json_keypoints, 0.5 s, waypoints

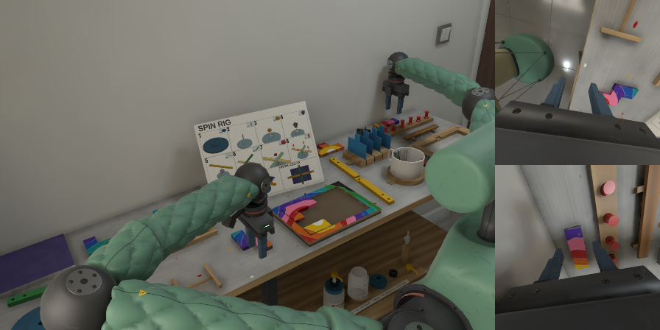R 810 -929 73, 0 1 -100, -97 23 0, 55. L 549 148 112, 0 0 -100, 98 -21 0, 45. Base. Camera -146 741 889, 66 -56 -50, -67 -74 -7
{"right": {"points": [810.8, -929.4, 192.7, 847.1, -937.1, 72.6, 773.8, -920.0, 72.9]}, "left": {"points": [548.5, 148.1, 232.4, 580.1, 141.6, 112.4, 517.0, 155.2, 112.4]}, "base": [0.0, 0.0, 0.000]}

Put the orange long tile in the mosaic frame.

{"right": {"points": [812.2, -928.9, 171.5, 848.1, -937.4, 51.2, 774.8, -920.1, 51.7]}, "left": {"points": [548.6, 148.2, 232.2, 580.0, 141.6, 112.2, 517.4, 155.1, 112.2]}, "base": [0.1, 0.0, 0.001]}
